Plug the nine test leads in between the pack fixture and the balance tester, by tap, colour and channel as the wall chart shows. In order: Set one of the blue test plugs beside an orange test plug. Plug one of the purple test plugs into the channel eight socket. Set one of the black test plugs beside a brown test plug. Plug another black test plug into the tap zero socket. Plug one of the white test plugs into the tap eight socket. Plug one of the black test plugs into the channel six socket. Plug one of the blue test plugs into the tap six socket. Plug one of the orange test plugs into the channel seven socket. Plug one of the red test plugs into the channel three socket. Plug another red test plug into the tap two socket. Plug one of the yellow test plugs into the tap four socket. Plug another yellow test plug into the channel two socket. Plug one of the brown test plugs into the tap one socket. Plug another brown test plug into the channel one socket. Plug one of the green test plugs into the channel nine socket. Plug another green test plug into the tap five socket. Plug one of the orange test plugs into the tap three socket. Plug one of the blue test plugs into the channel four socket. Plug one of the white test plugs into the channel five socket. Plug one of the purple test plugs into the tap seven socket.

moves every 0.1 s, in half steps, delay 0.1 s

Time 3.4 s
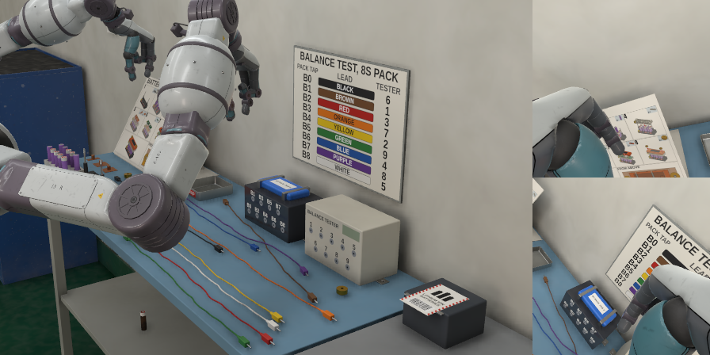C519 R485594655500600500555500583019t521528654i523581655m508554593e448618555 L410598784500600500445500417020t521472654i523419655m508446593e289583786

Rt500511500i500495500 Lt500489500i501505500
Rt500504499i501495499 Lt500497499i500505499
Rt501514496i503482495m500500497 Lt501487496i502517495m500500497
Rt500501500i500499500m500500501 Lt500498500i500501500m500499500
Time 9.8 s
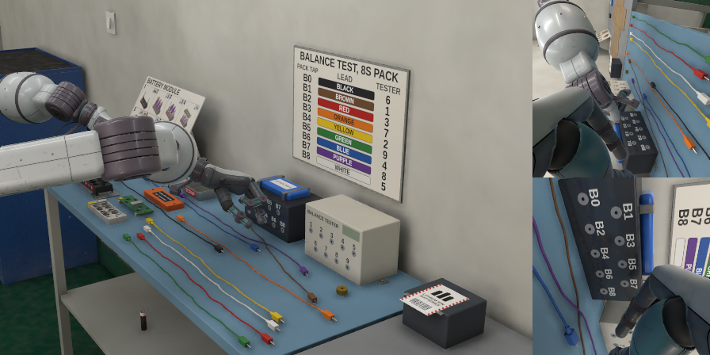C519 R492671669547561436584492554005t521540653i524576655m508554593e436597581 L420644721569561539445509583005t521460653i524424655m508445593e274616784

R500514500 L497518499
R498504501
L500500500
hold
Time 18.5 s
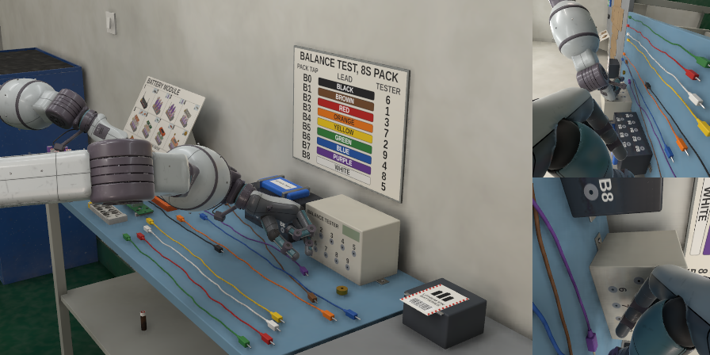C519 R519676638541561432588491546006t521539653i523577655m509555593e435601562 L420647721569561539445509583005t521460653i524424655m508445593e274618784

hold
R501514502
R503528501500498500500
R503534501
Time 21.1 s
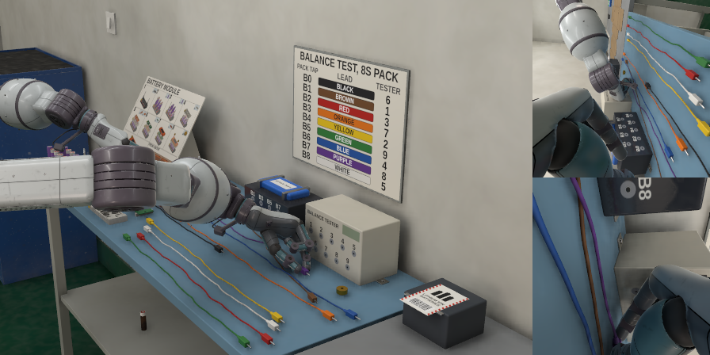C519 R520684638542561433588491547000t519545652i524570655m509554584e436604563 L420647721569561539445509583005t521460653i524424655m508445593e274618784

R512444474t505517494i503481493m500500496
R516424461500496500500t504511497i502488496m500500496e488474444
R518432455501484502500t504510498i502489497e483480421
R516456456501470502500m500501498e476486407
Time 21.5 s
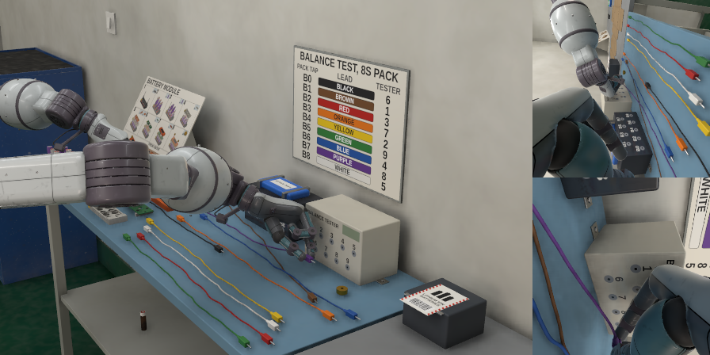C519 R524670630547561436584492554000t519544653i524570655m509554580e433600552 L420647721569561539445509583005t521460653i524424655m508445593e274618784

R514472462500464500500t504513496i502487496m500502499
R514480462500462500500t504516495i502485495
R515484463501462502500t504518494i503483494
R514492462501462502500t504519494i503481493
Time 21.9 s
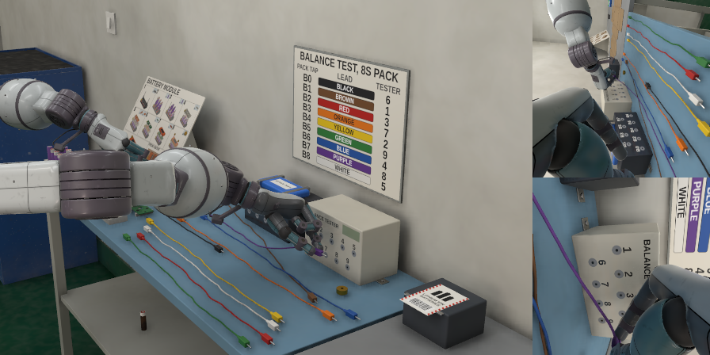C519 R527666624561561449569492572000t520544653i524570655m509556579e427598533 L420647721569561539445509583005t521460653i524424655m508445593e274618784

R515496463501462502500t505521493i504479492
R517500462500462500500
R515502463500460500500
R515506463501460502500
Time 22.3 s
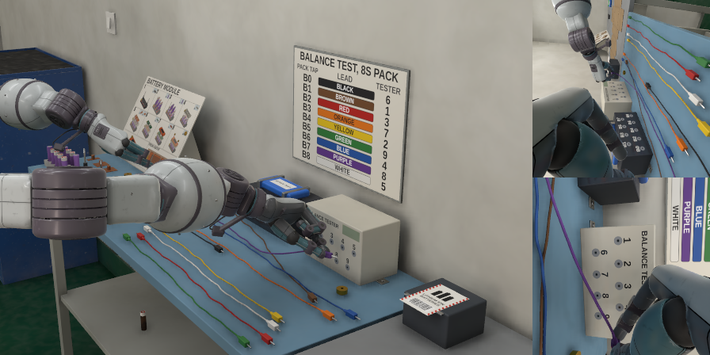C519 R531665616574561470543492590000t519545653i527569655m509556579e420601518 L420647721569561539445509583005t521460653i524424655m508445593e274618784

R515504463501462502500
R513508464501462502500
R508510471501466502500
R501514479503470501500
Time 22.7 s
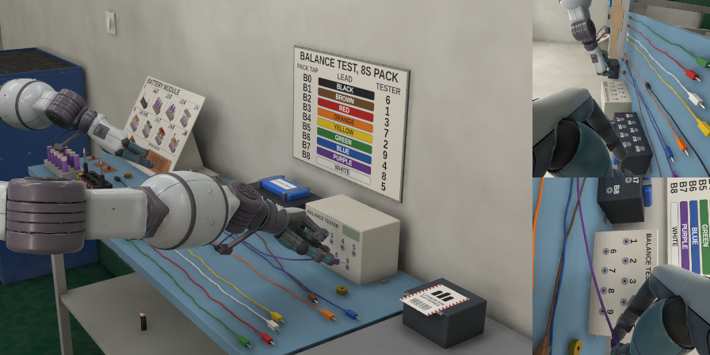C519 R534666611578561488522492597000t519544653i527569655m509556579e415600510 L420647721569561539445509583005t521460653i524424655m508445593e274618784

R490516494501472502500t506521492e488478490
R485516505501472502500
R484514513500472500500
R486508507500476500500
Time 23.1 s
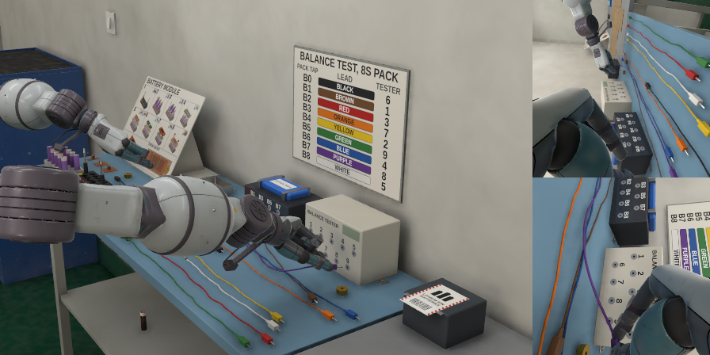C519 R531669613579561505501491600000t520545653i527570655m509556579e414591511 L420647721569561539445509583005t521460653i524424655m508445593e274618784

R489502501500478500500t506519494i500482493e509384576
R489502501500478500500t507521493i501480492e511402580
R484508508498472501500e513426581
R481514516497466504500i502480492e516454572
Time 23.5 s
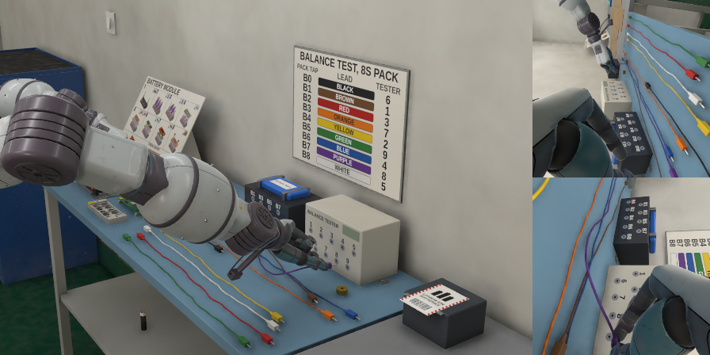C519 R528670614578560519483491598000t520544653i527570655m509556579e416572526 L420647721569561539445509583005t521460653i524424655m508445593e274618784

R482518522497464504500e521478565
R487520527498464501500e524494562
R493522530498464501500
R501524533499466503500
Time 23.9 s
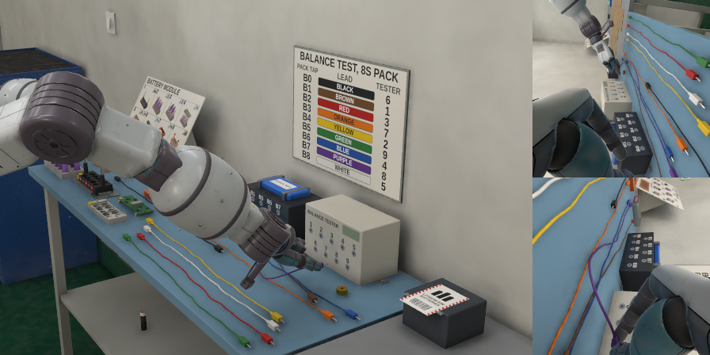C519 R524675621568561541455491589000t520544653i525570655m509556579e421570539 L420647721569561539445509583005t521460653i524424655m508445593e274618784

R515520535498474501500
R525520532500482500500t507519494i503483494
R525514523t506512496i502490496m500500499
R520510517500498500500t505511497i501491497
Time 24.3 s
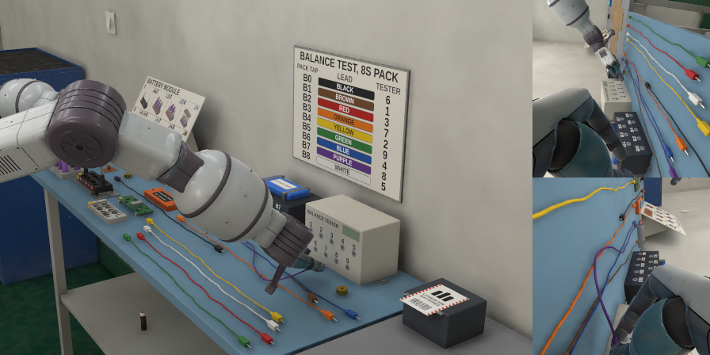C519 R528678628563561548445491583000t522544653i525570655m509556579e427576549 L420647722569561539445509583005t521460653i524424655m508445593e274618784

R511502508t504510497
Rt503510497i501491497
Rt502510497
R500500500
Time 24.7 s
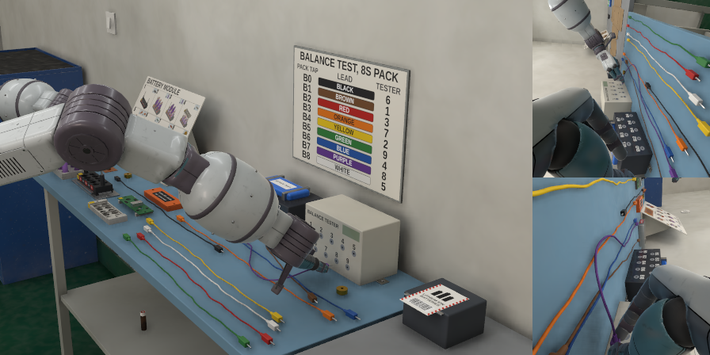C519 R529679628563561548445491583000t523544653i524571655m509556578e427577551 L420647721569561539445509583005t521460653i524424655m508445593e274618784

hold
R502500504
R506498513498498501500e505508506
R510496520e506510508
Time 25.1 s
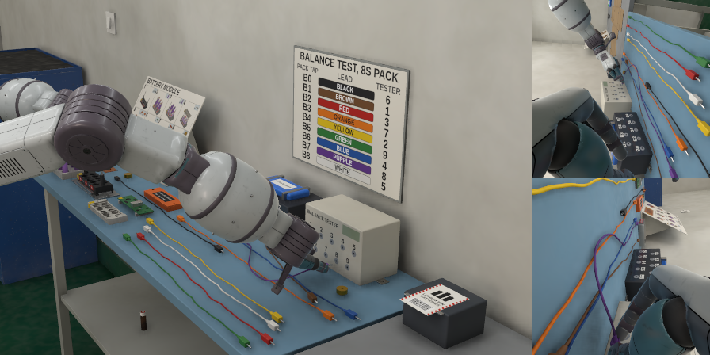C519 R530678630563562548445491583000t523544653i524571655m509556578e428578551 L420647721569561539445509583005t521460653i524424655m508445593e274618784

R508498516498498501500e505510506
R506500508
R506500504t501510497i501490497
R509498504
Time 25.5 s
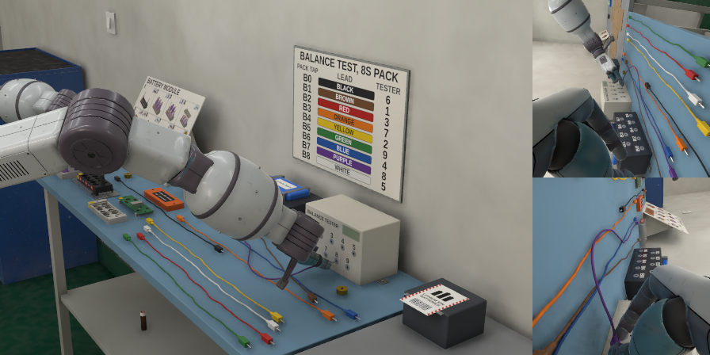C519 R531678632562562548444492583000t523544653i524571655m509556578e429579553 L420647721569561539445509583005t521460653i524424655m508445593e274618784

R511500504
R512500501
Rt501510497
R504502500t501512497i502487496
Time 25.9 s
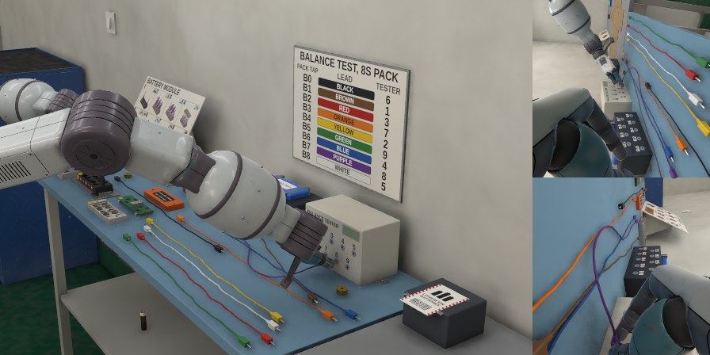C519 R533678632562562548444492582000t522544653i524571655m509556578e429581554 L420647721569561539445509583005t521460653i524424655m508445593e274618784

Rt501514496i502485495
Rt502517495i503483494
Rt502519493i503481493
R504502503t503523492i504478491m500500501
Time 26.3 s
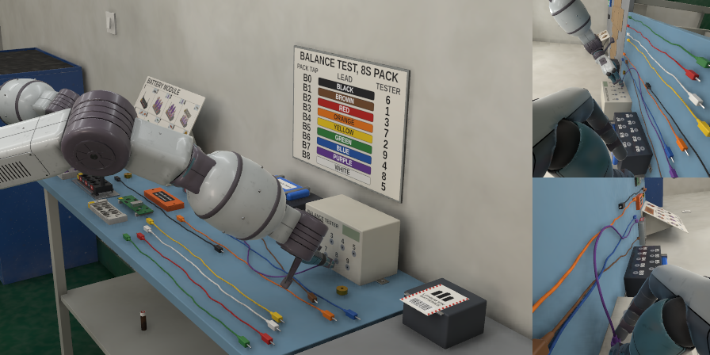C519 R533678632562562548444492583000t521544653i524571655m509556578e429581554 L420647721569561539445509583005t521460653i524424655m508445593e274618784

R507502505i504477491
R510502506e504512498
R510502506e506520490
R508502503
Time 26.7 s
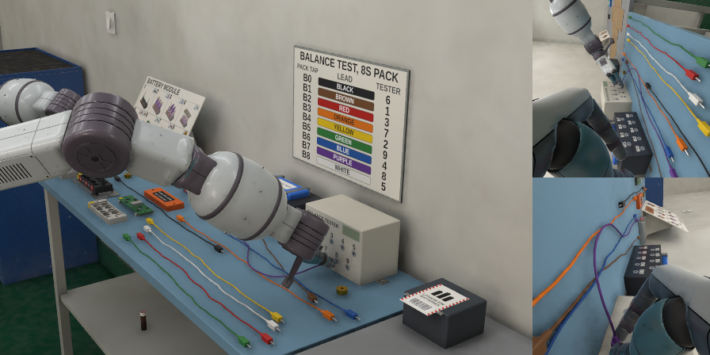C519 R534678633562562548444492583000t521545653i524570655m509556579e430582553 L419647721569561539445509583005t521460653i524424655m508445593e274618784

R506502504
R509502504
R513504507
R515504508
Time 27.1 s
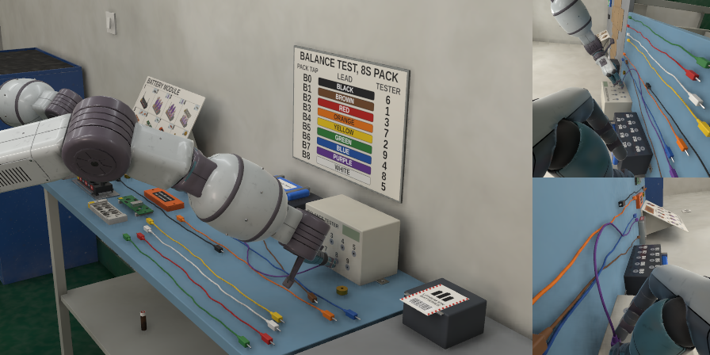C519 R534678633562562548444492582000t521545653i524570655m509556579e430583553 L419647721569561539445509583005t521460653i524424655m508445593e274618784

R516506510
R519506511
R516504510
R515502508
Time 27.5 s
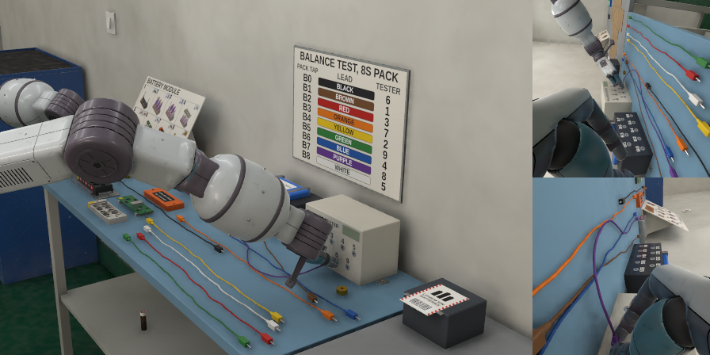C519 R535679633561562548444492582000t522545653i524570655m509556579e430584554 L419647721569561539445509583005t521460653i524424655m508445593e274618784

hold
hold
R510502506
R506500504
R504500503
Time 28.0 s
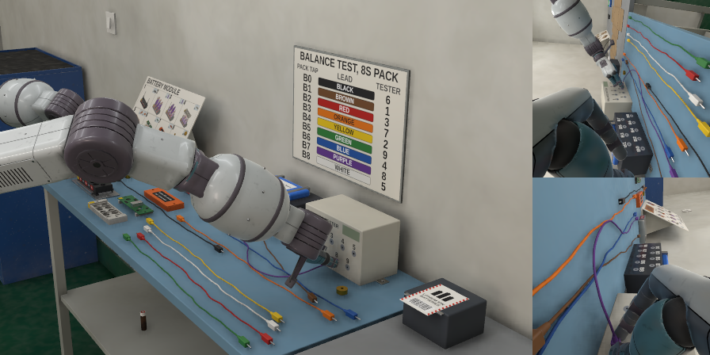C519 R535678633562562548444492583000t522545653i524570655m509556579e430584554 L419647721569561539445509583005t521460653i524424655m508445593e274618784

R501498502
R498498501
hold
hold
Rt502518494i503482493
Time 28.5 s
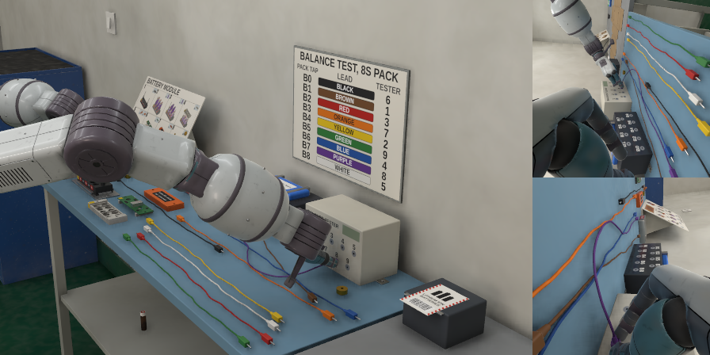C519 R535678633562562548444492583000t521544653i524571655m509556579e430583553 L420647721569561539445509583005t521460653i524424655m508445593e274618784

Rt501507498i501493498
Rt500499500i500501500
hold
Ri500501500
Rt500500499
Rt500498500i500502500
Rt500496500i499504500
Rt500496500i499504499
Rt500498500m500500502
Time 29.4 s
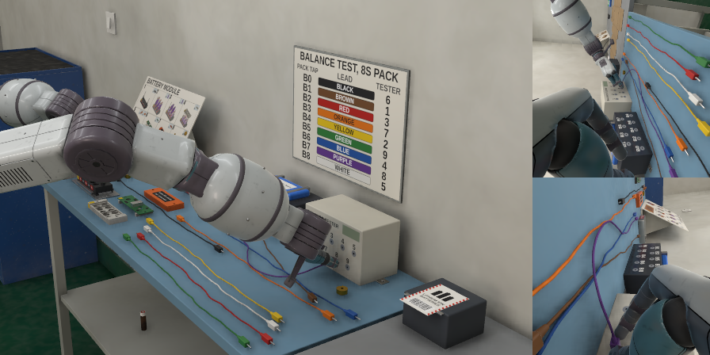C519 R535678634562562548444492583006t521539653i524575655m509556579e430583553 L420647721569561539445509583005t521460653i524424655m508445593e274618784

Rt500501500i500501500m500498508
Rm500499505
R499500498m500499508
R491490496m500500507 L501500502500498500500
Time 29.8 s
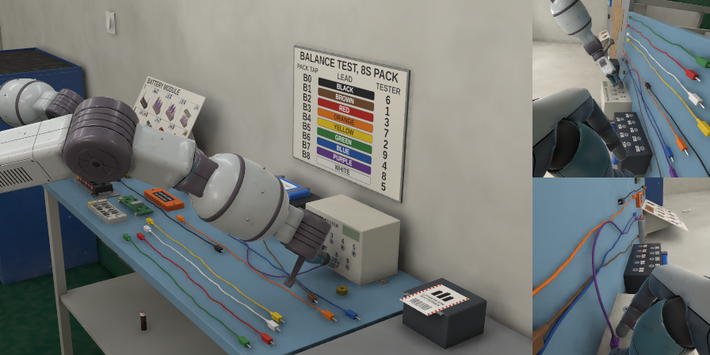C519 R535678633562562548444492583006t521539653i524577655m509555586e430583553 L420647721569561539445509583005t521460653i524424655m508445593e274618784

R479478495 L503500505500496500500
R456464497501504502500 L503498510500494500500
R433456504501510502500m500500502 L503498514500492500500
R424458518502522499500 L504498516500490500500
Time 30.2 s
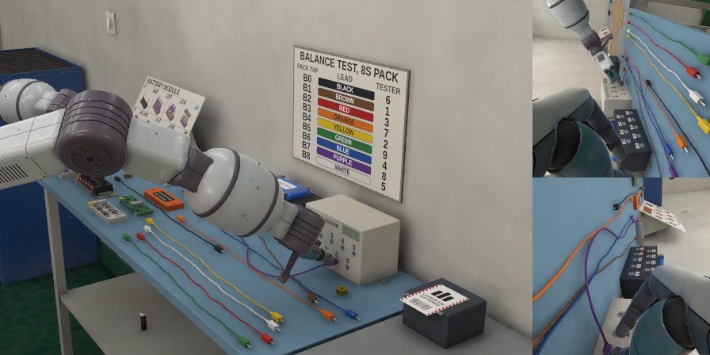C519 R529673633563562547446491584005t521540653i524576655m509554592e425574545 L420647723567561541442509581005t521460653i524424655m508445593e275619784

R428470525502532499500 L505500515500490500500
R433484531500536500500 L507500514502490499500
R436492537501536502500 L507500514502490499500
R445498534501530502500 L505500511500490500500
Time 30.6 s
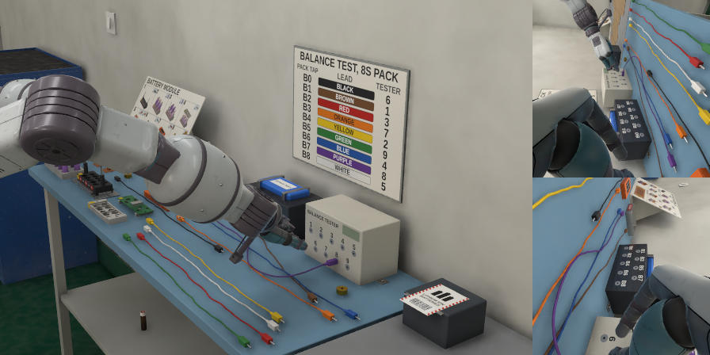C519 R512666639573562528470491595005t521540653i524576655m509554593e417573527 L421647727564561546436509576005t521460653i524424655m508445593e276620784

R457500526501522502500 L504500509500492500500
R466500521500518500500 L505500506500494500500
R470498520500518500500e502600459 L504500509500494500500
R462496523499526498500e504568482 L504500512500492500500
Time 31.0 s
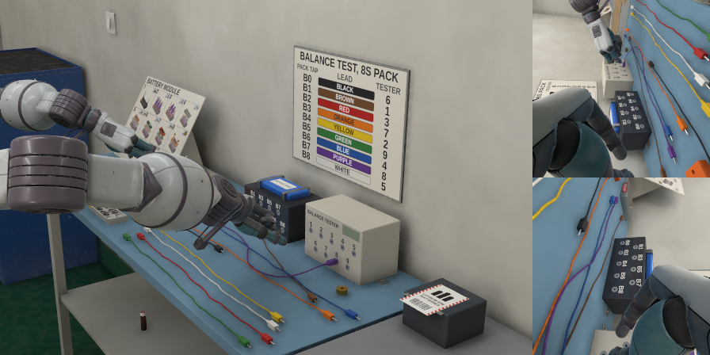C519 R504666643576563516486492599005t521540653i524576655m509554593e417595514 L422647729561561550432509573005t521460653i524424655m508445593e277620784

R452494533501534497500e513542509 L503500514500492500500
R446498540503538496500e521532525 L504502516500490500500
R448498544503538496500 L506498517502490499500
R449504541501538497500 L506500513500490500500
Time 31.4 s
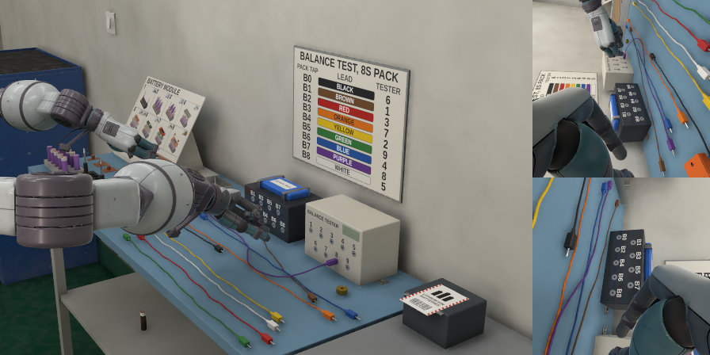C519 R495665648578562498509492599005t521540653i524576655m509554593e420601518 L423646732558561553428509569005t521460653i524424655m508445593e278621784

R451504540501538497500 L506500513500490500500
R452504542499540498500 L507500514500490500500
R453508541500540500500 L505500515500490500500
R456510542499538498500 L505500515500490500500
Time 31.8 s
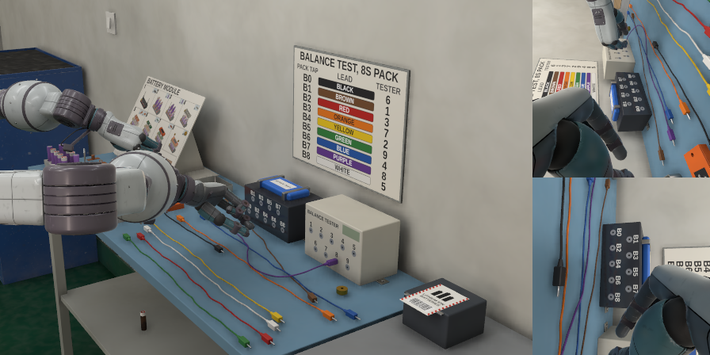C519 R485666655575562477536491593005t521540653i524576655m509554593e428599535 L424646735554562557423509563005t521460653i524424655m508445593e280622783

R457514539499538498500 L504502513500488500500
R460514540497540499500 L506502513502488499500
R464514540497540499500 L507502514502490499500e511496499
R466518539497540499500 L507504514500490500500
